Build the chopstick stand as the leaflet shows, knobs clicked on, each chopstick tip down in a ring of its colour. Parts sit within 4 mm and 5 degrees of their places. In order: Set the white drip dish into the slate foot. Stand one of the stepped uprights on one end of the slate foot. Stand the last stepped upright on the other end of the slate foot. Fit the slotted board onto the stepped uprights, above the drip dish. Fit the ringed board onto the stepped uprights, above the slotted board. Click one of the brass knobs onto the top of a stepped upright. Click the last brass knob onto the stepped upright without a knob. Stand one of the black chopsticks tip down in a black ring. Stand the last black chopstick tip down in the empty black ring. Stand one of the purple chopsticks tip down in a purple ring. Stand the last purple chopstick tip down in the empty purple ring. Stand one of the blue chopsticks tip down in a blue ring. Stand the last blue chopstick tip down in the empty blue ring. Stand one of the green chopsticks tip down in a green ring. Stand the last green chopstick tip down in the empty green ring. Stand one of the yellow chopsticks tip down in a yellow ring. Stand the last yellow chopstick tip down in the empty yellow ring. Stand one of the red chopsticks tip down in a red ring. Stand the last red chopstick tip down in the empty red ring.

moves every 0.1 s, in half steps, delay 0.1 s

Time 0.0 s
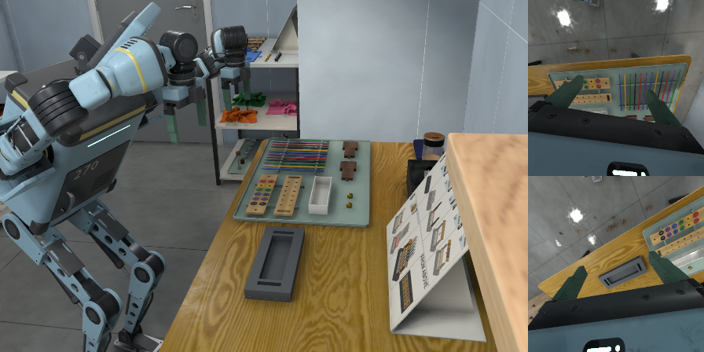C527 R447621559500600500547500588110e388587515 L473639662501600500546499589110e447619727

hold
R498494501e510512497 L500494500
R498478501e523524494 L498478501e500484500
R500462503e529520498 L498462501e499468498
R500454500499500498500e524508504 L500456500e497456500
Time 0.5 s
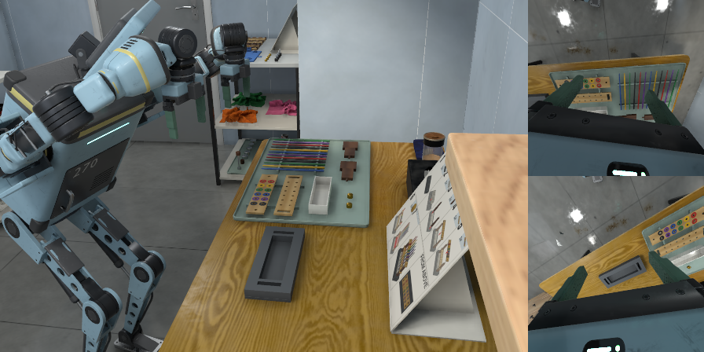C527 R447618559500600500547500588110e390589514 L473636662501600500546500589110e448617727

R500458500e518500506 L500460500e497456500
R500472500500500500500e512494506 L502470499e497468500
R503488500501500502500
hold
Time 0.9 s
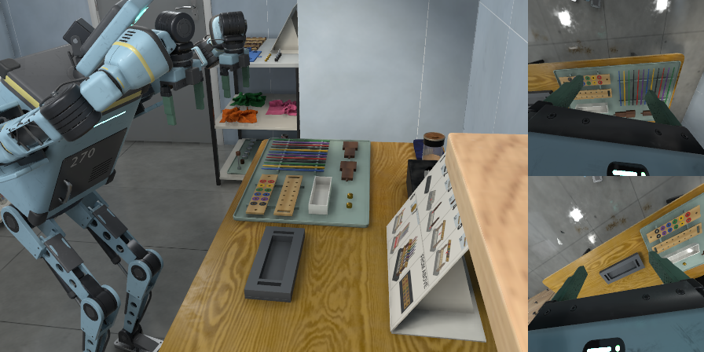C527 R447610559500600500547500588110e394589515 L473629662501600500546499589110e447609726

hold
hold
hold
hold
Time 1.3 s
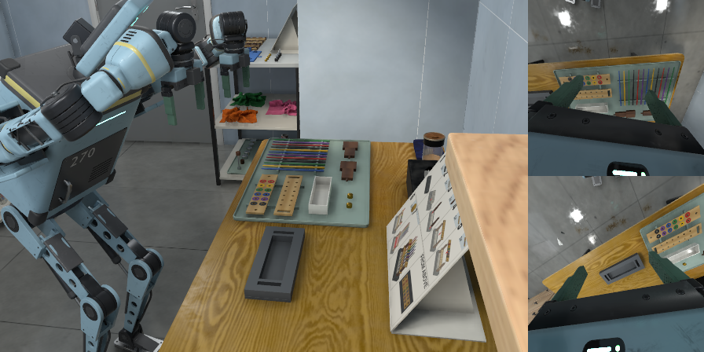C527 R447610559500600500547500588110e394590515 L473628662501600500546499589110e447609726

B506497499
B518492497
B532486495
B543481493
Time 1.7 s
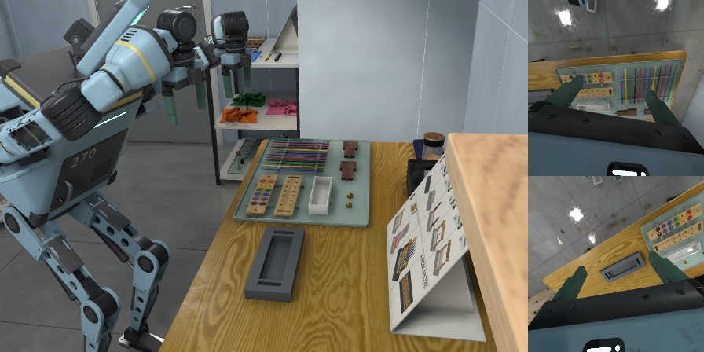C527 R450609555500600500547500588110e396589513 L476628658501600500547500588110e450609723

B550477492
B554476491
R499500498 B553476492
B548479492
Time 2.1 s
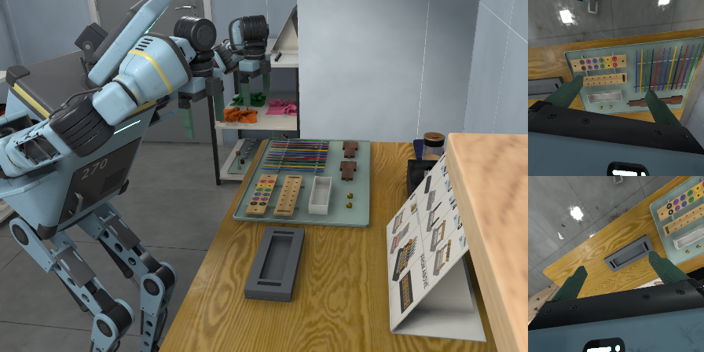C527 R463610532500600500550500587110e407590494 L492628635501600500549499587110e466609703

B539483494
B528488495
B514493498
hold
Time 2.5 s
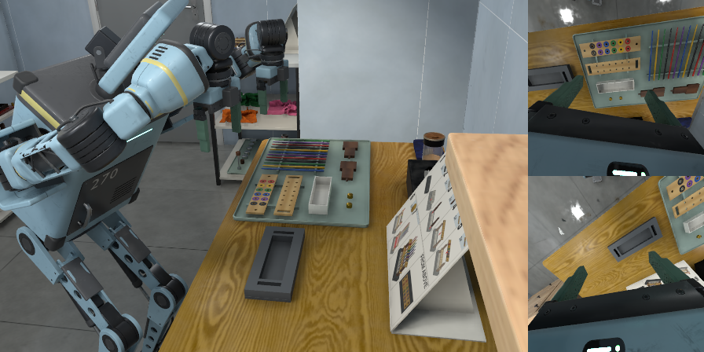C527 R473611516499600501551500586110e417590477 L503629618500600501551499586110e479608685

hold
hold
hold
hold
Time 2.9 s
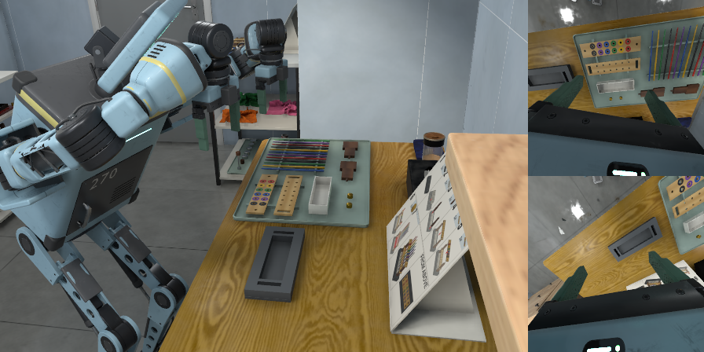C527 R472610517500600500551500586110e417590476 L503628619501600500550500586110e479609684

hold
hold
hold
hold
R488508489500502500500e483494482 L506494498500506500500
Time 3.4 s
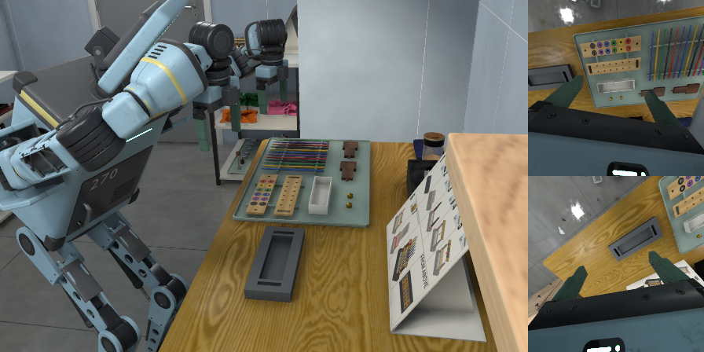C527 R472610517500600500551500586110e417590476 L503628619501600500551499586110e480609684

R473516478e467490465 L512492496500514500497
R454526462500506500500e445484447 L519502492500522500500
R439534449500508500500e425482435 L525518490500528500495e503498495
R427540441501508502500e420498428 L532540489500534500500
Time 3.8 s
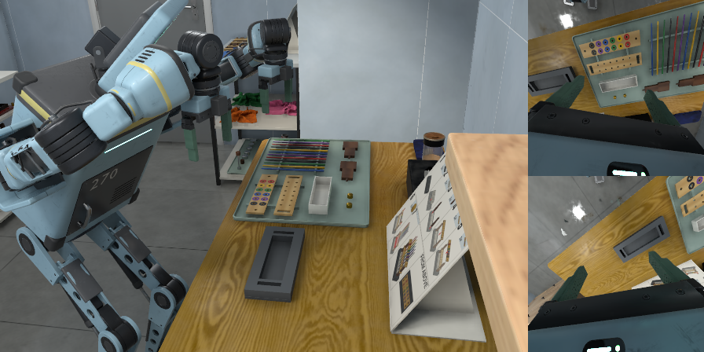C527 R465615511500600500554500584110e410588469 L506629618500600500561500579103e481608683

R422544437501508502500e419518427 L534558488500538500494
R422546437501510502500 L534572488500538500500
R420546436501510502500 L536582487499538498495
R420544436500508500500 L534584488499538498500
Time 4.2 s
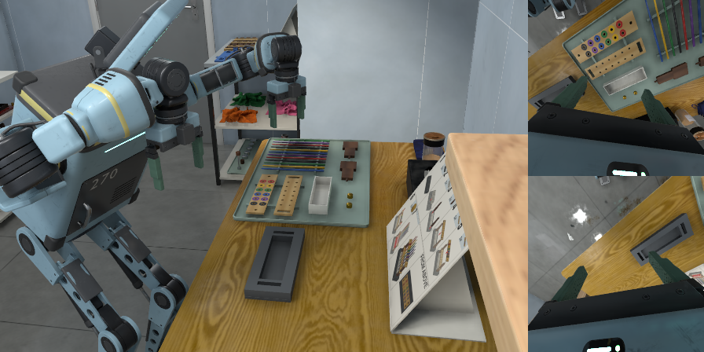C527 R448624497500600500559500580110e392590454 L513642615500600500580500559092e482610682

R420544436500508500500 L535584490500538500495
R420546436500510500500e402534461 L537586488500538500500
R422546434501510502500 L536586487499538498500
R420544436500510503500 L534584488499538498500
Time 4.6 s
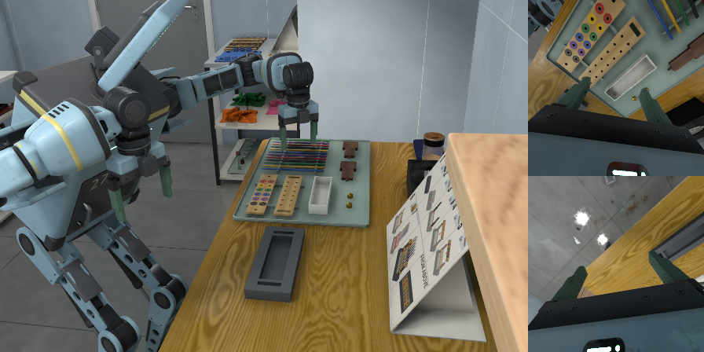C527 R431634483501600500565499576110e372599443 L521661613500600500594500534087e484615681

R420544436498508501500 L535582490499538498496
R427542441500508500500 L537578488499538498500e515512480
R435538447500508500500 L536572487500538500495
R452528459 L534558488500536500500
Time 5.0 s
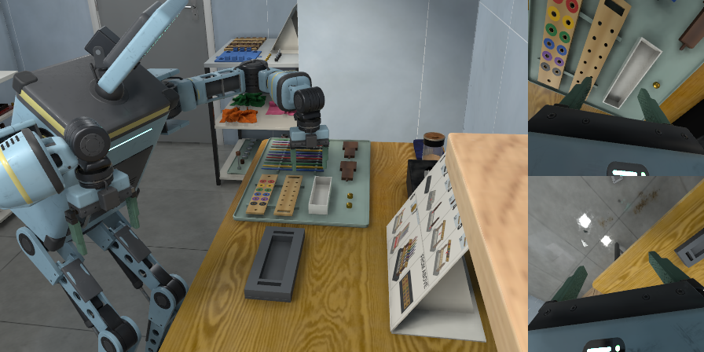C527 R414644470501600500570499572110e350608438 L529678611500600500600500505078e487619677

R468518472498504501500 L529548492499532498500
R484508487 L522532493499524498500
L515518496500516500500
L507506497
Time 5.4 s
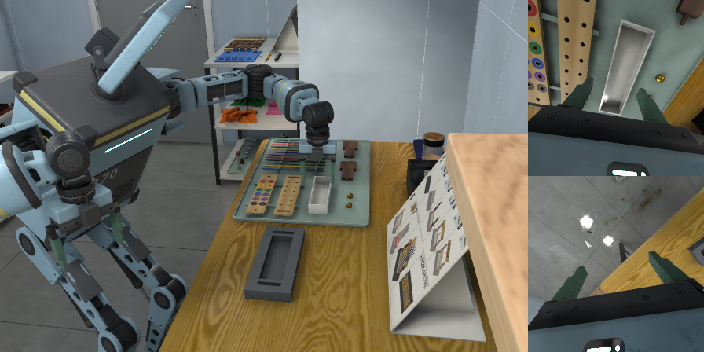C527 R408647465500600500571500570110e339613439 L534687609500600500599500484078e490622672

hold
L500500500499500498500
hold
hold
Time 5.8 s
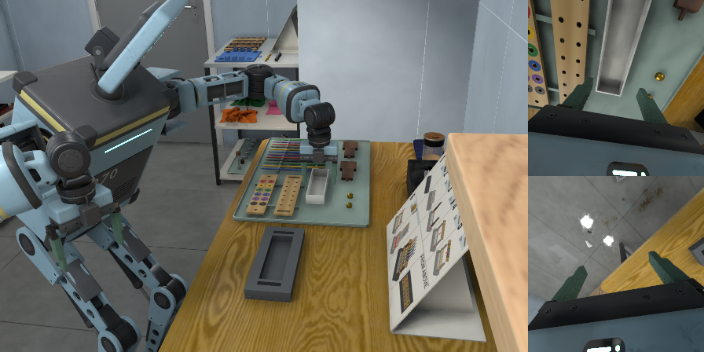C527 R408647465500600500571500570110e339612439 L535688609500600500598500482078e490622672

L498500514
L498500532
L497500554
L496500565
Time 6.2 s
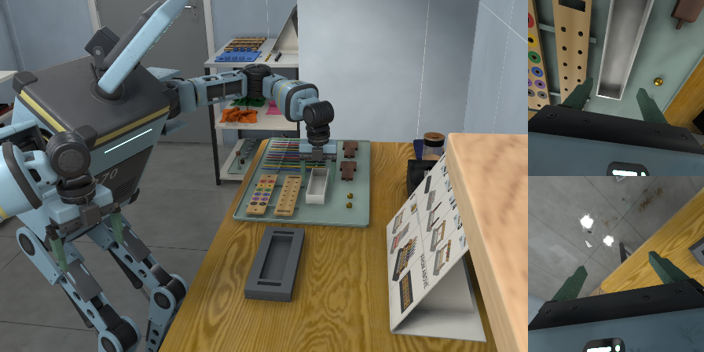C527 R408647465500600500571500570110e339612439 L534688613500600500598500482078e489622674

L495500558
L496500539
L498500520
hold
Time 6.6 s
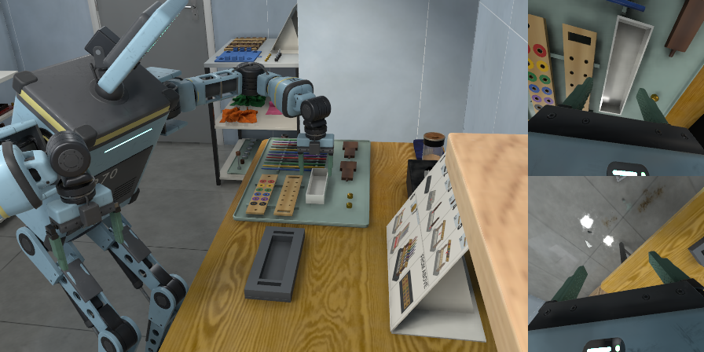C527 R408647465500600500571500570110e339612439 L533688624500600500598500482078e483623682

hold
hold
L506512501
L511526501
L510536503502502499500
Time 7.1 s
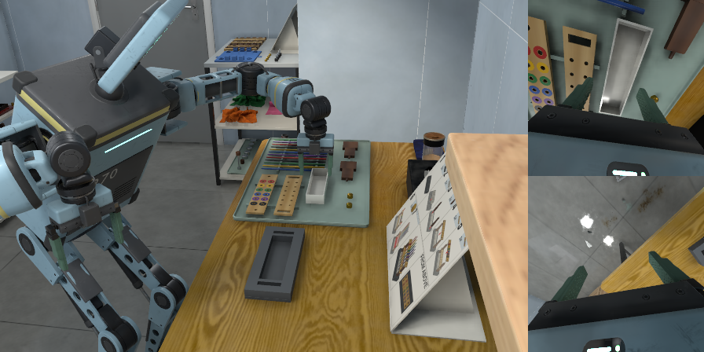C527 R408647465500600500571500570110e339612439 L534689624500600500598500482078e483623682

L506536501
L503526500
L500516500
hold
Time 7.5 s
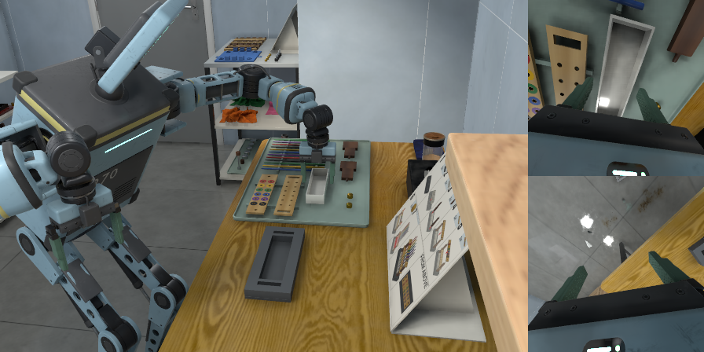C527 R408647465500600500571500570110e339612439 L535696625501600501598499481078e484625681

hold
hold
L500500500500500500460
L500500500500500500460
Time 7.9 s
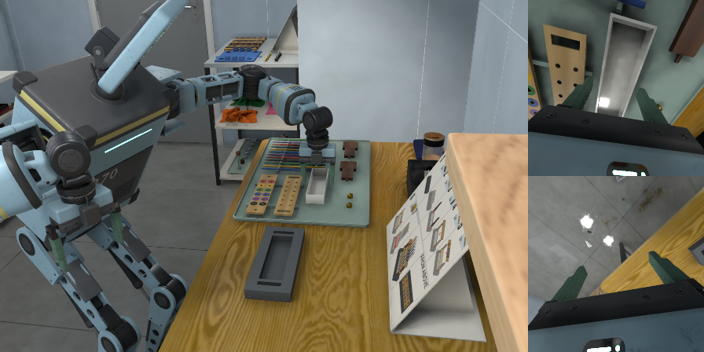C527 R408647465500600500571500570110e339612439 L535697625501600501598499481077e484625681

L500500500500500500460
L500500500500500500460
L500500500500500500490
L500500500500500500490
L500490500500500500490
L500474500e498486504
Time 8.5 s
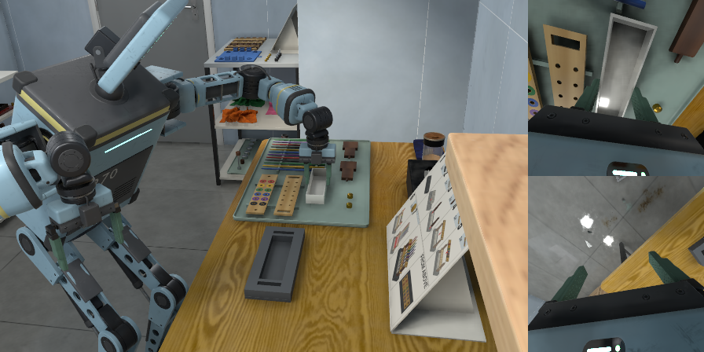C527 R408647465500600500571500570110e339612439 L535697625501600500598499481055e484625681

Re498494501 L496456485
L486444460
R500500500 L475452433
L467474411
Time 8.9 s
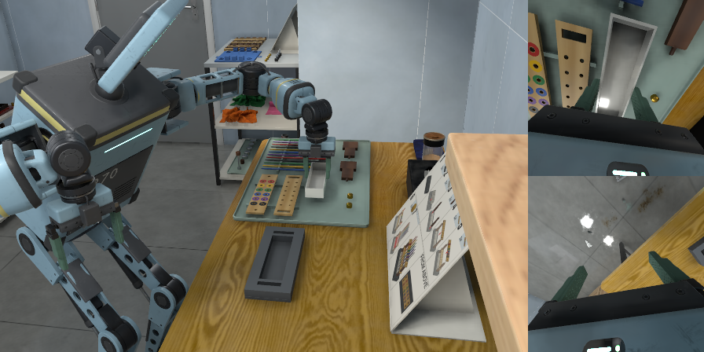C527 R409647465500600500571500570110e339612439 L534688621501600500598499481055e485621680

L463488396
L462496395501500502500
L462496395
L462496395
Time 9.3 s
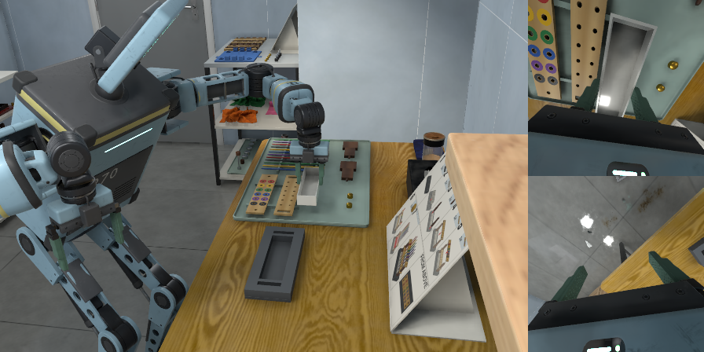C527 R409647465500600500571500570110e339612439 L526685600501600501598499481055e492621669

L462496395e530494422
L462498395e526492418
L461496393e523496413
L460498396e517500409
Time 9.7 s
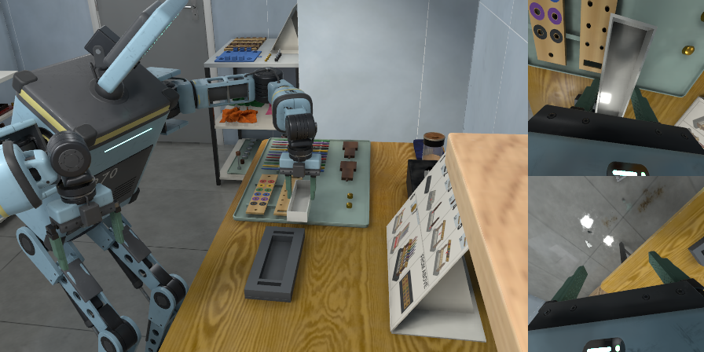C527 R409647465500600500571500570110e339611439 L518684577501600501598499481055e499620651

L463498396e512500403
L464496393e507500400
L462500395e500502395
L462500395e493504395
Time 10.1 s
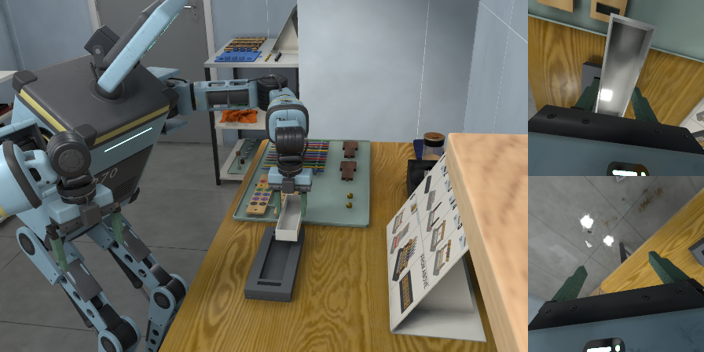C527 R409647465500600500571500570110e339612439 L510684554500600501598500481055e502621630

L463504399e487506400
L467512411e483510411
L478516433e484512436
L486520460e489510460
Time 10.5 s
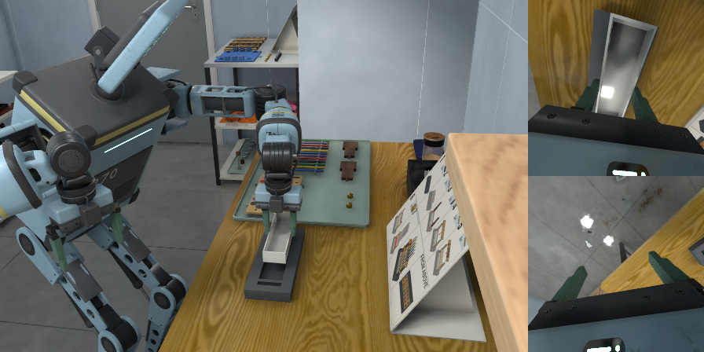C527 R408647465500600500571500570110e339612439 L502686532500600501598500481055e499622609

L495516484
L499506496
hold
hold
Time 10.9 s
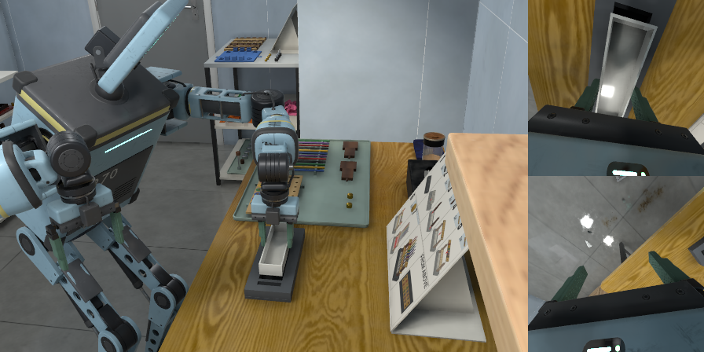C527 R409647465500600500571500570110e339612439 L500689527500600500598500481055e498624604

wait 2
L499500498
L499504496
L499506496
L500508500
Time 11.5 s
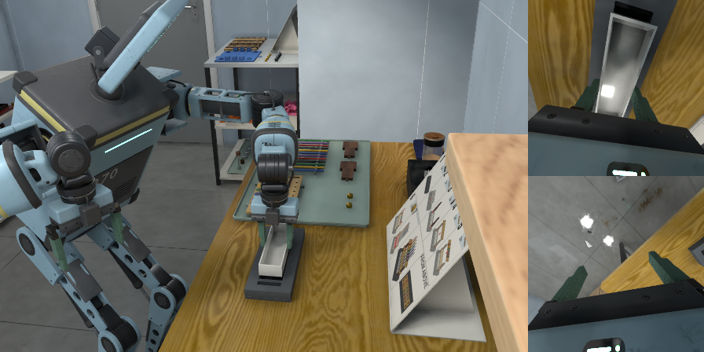C527 R409647465500600500571500570110e339612439 L500689526500600500598500481055e498624603

L501510502
L500512500
L500516500
L500520500
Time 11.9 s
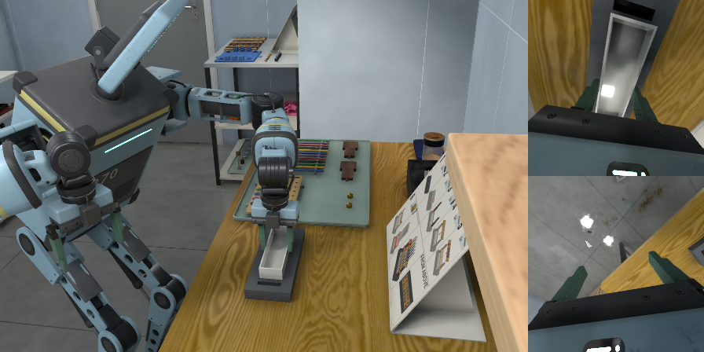C527 R409647465500600500571500570110e339612439 L500692526500600500598500481055e497625603

L500518500
L500512500
L500506500
L500502500
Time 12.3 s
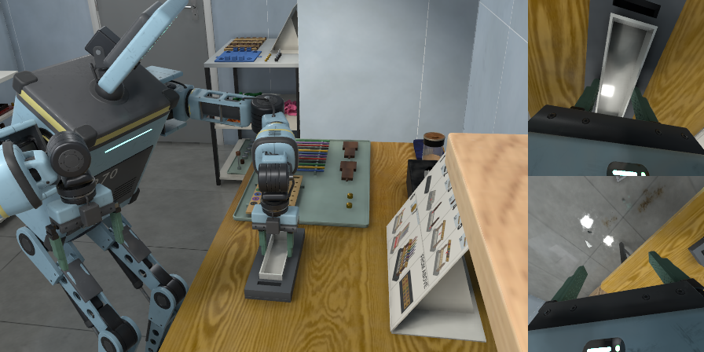C527 R409647465500600500571500570110e339612439 L500696526500600500598500481055e497627603

hold
hold
L500502500502500499521
hold
hold
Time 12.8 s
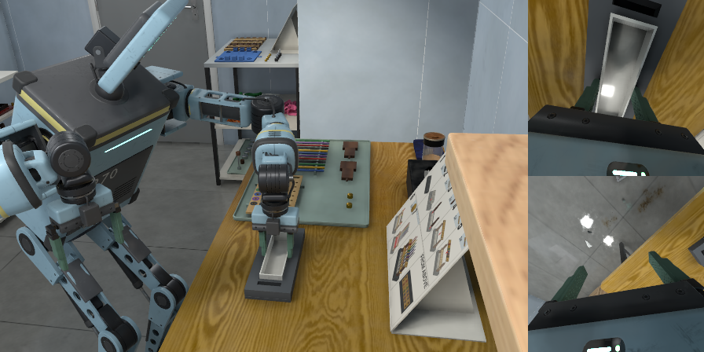C527 R409647465500600500571500570110e339612439 L500696526501600500598499481055e497628603

hold
hold
hold
L498490501
L500474503
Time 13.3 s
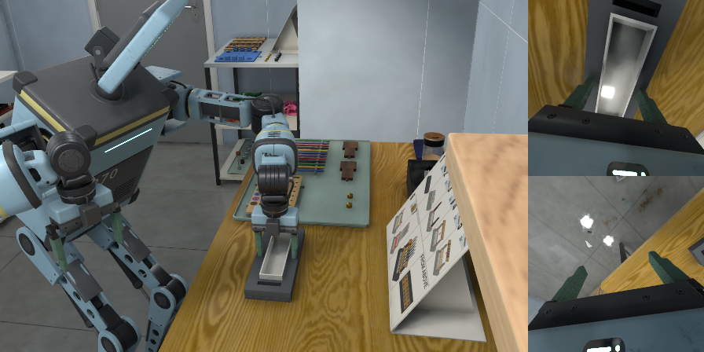C527 R408647465500600500571500570110e339612439 L500696526501600501598499481076e497628602

L512464521503500500497
L528464554509500498500
L542474582513500497500e516474552
L549490597517500496500e514478563
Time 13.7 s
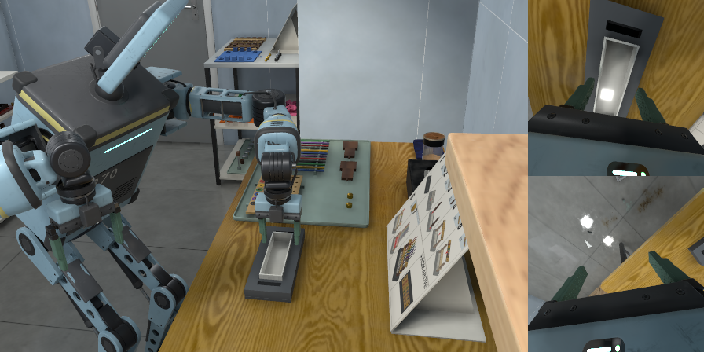C527 R408647465500600500571500570110e339612439 L503690532502600503598499481073e499624607

L552498604519500498497e513488564
L552502607519500498500e510494564
L552502604520500497500e506492559
L554502606520500497500e504492556
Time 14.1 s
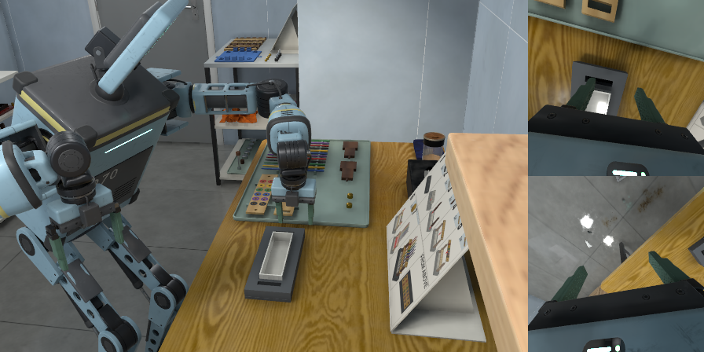C527 R409647465500600500571500570110e339612439 L514688553504599516598499481070e501621621

L552502604520498497495e501492556
R500500500 L555498604519498495500e498488555
L554502606520500497500e497496554
L554502606520500497500e496496549
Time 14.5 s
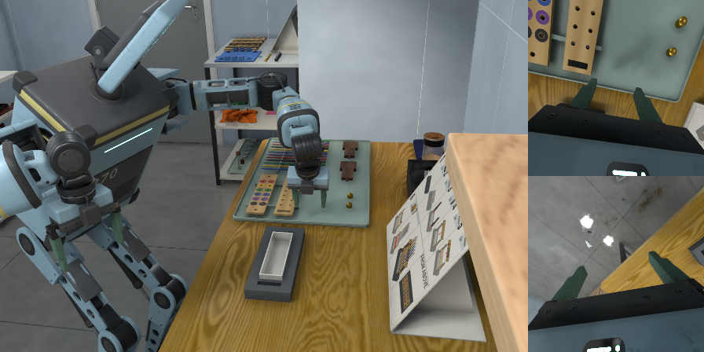C527 R409647465500600500571500570110e339612439 L527688579507595532598499481065e502619633

L552502604519500498496e495496548
L553498601517500496500e494494543
L552500604519500495500e492496542
L554500606519500495500
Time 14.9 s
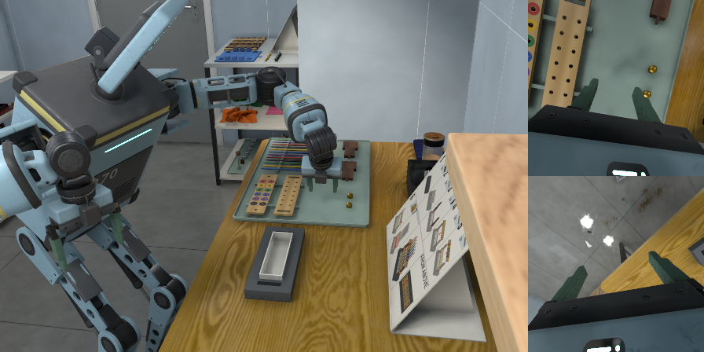C527 R408647465500600500571500570110e339612439 L537689599508590543598500481061e500618643

L554502606519500495500
L552504604519500495500
L551508602517500496497
L552510604519500498500e493504521
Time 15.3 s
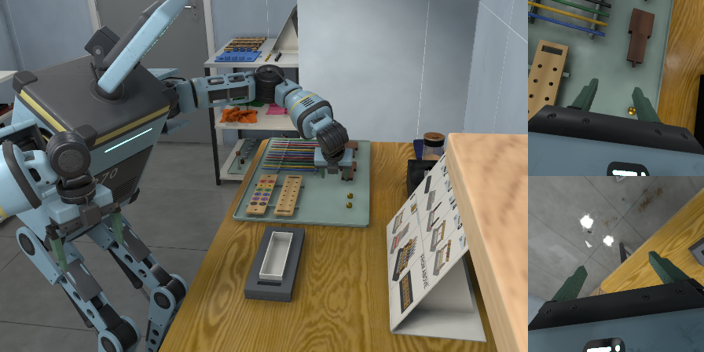C527 R408647465500600500571500570110e339612439 L550689625512581557598499481059e499619651

L550512598517500496500e499502508
L550512591516500495500
L540514576515500496500
L528512554510500497500
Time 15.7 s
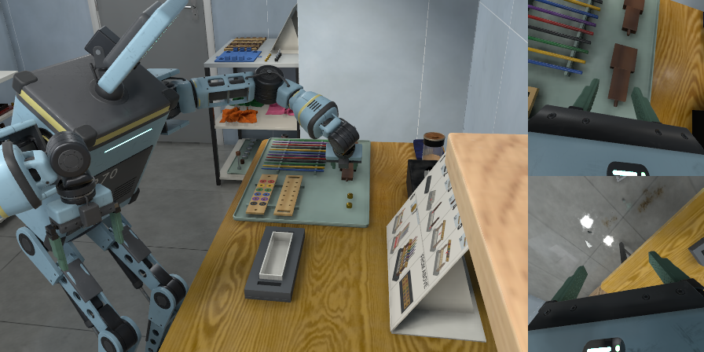C527 R408647465500600500571500570110e339612439 L560692646513573567598500482058e498621654

L517506530506500498497
L507502512
hold
hold
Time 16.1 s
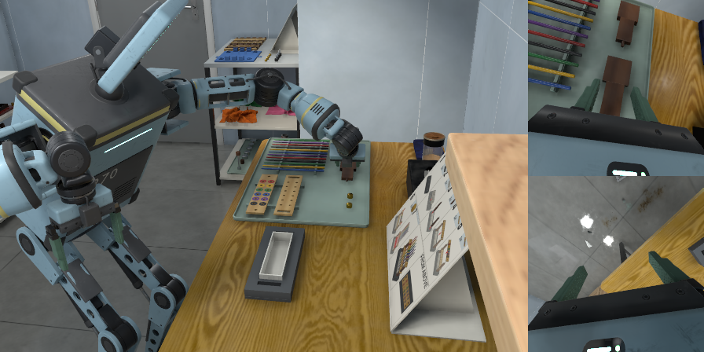C527 R408647465500600500571500570110e339612439 L563693652513570570598500482055e498623654

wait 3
L502510499
L502522499500502500500
L500528500
L500528500
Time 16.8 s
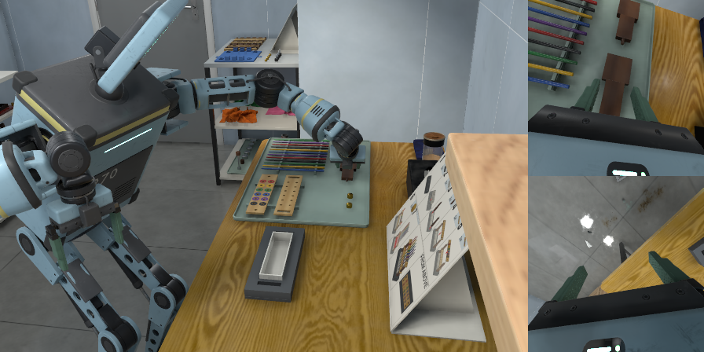C527 R408647465500600500571500570110e339612439 L563695651514570570598499481055e498624654

L500520500
L500512500
L500504500
L500502500
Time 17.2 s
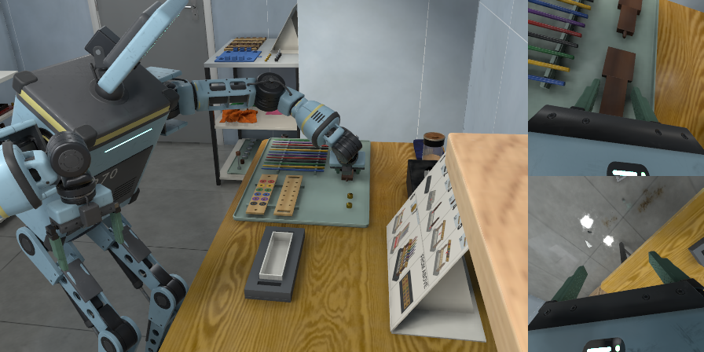C527 R408647465500600500571500570110e339612439 L563700651514570570598500481055e498626653

hold
hold
L500500500500500500460
L500500500500500500460
L500500500500500500460
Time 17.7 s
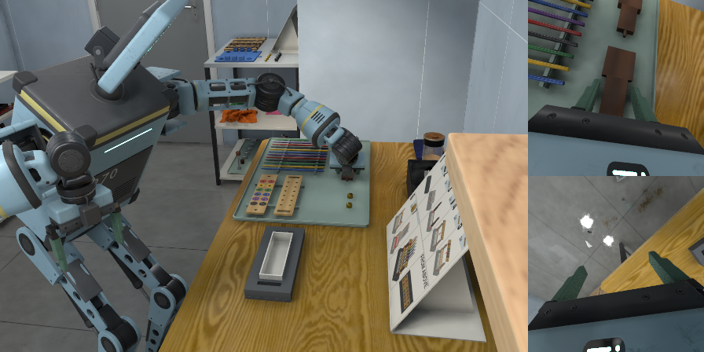C527 R408647465500600500571500570110e339612439 L563700651514570570598499481047e498626652

L500500500500500500460
L500496500
L500482500
L498466497
